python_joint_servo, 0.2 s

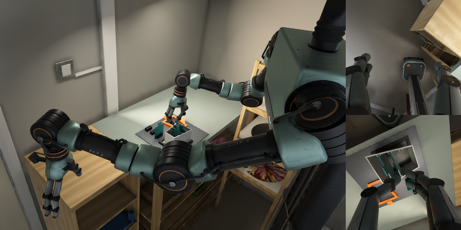R joints 2 29 98 33 -95 -37, 444 -371 142, 7 7 -100, 75 65 10, 8, tips 0 -14 145, 12 12 146, -12 12 146. L joints 52 0 51 0 -103 90, 657 237 261, 0 0 -100, 0 -100 0, 126, tips 0 75 145, 12 -74 147, -12 -74 147. Torso joints 932. Base. Camera 301 674 904, 12 -81 -57, -98 -20 9
right.servo_j([0.034, 0.509, 1.713, 0.581, -1.655, -0.639])
right.gripper.move(0.008)
right.move_thumb(0.000, -0.014, 0.145)
right.move_index(0.012, 0.012, 0.146)
right.move_middle(-0.012, 0.012, 0.146)
left.servo_j([0.900, 0.001, 0.896, -0.001, -1.796, 1.571])
left.gripper.move(0.126)
left.move_thumb(0.000, 0.075, 0.145)
left.move_index(0.012, -0.074, 0.147)
left.move_middle(-0.012, -0.074, 0.147)
torso.move(0.932)
base.move(0.000, 0.000, 0.000)

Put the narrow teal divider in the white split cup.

right.servo_j([0.101, 0.472, 1.645, 0.520, -1.659, -0.325])
right.gripper.move(0.009)
